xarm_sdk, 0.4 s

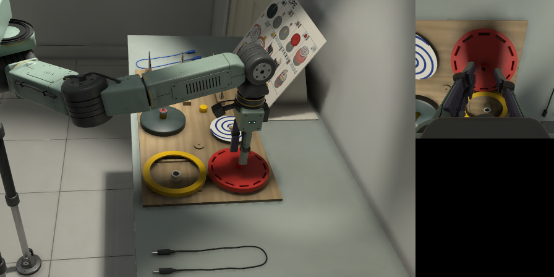R 790 -260 84, 0 0 -100, 0 -100 0, 36. Base. Camera 510 -1135 826, 17 77 -61, 99 -15 9
arm.set_servo_cartesian([790.1, -259.7, 84.3, 179.9, -0.1, 0.0])
arm.set_gripper_position(257)
base.move(0.0, 0.0, 0.0)

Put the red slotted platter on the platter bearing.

arm.set_servo_cartesian([790.4, -258.8, 56.2, 179.9, -0.1, 0.0])
arm.set_gripper_position(165)
base.move(0.1, 0.0, 0.0)
